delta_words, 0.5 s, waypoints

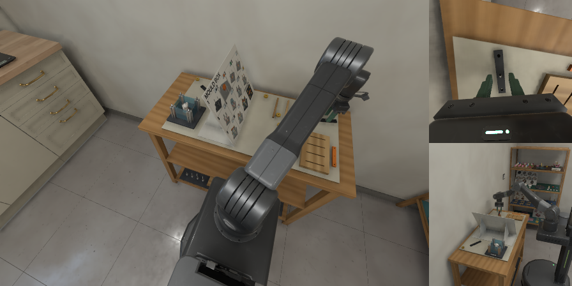R 585 682 635, 0 100 0, -11 0 -99, 36. Base. Camera 729, 0 82 57, 100 0 0

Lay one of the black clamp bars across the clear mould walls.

R down 20 B500500500
